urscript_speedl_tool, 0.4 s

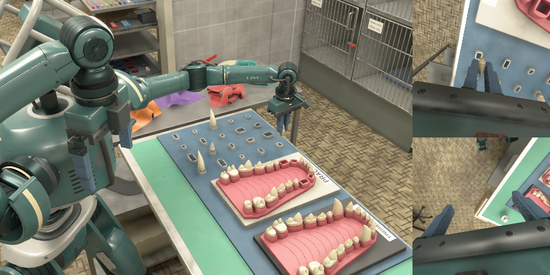R -169 433 565, 0 100 0, 35 0 94, 110. L 254 814 1238, 1 100 0, -86 1 -51, 13. Base. Camera 910, -1 57 82, 100 1 0

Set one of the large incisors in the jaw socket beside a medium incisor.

speedl(in_tool([0.000, 0.000, 0.000, 0.00, 0.00, 0.00]), a=5) # right
rq_move(0) # right
speedl(in_tool([0.177, 0.072, -0.022, 0.00, 0.00, -1.28]), a=5) # left
rq_move(255) # left
set_base([0.000, 0.000, 0.000])
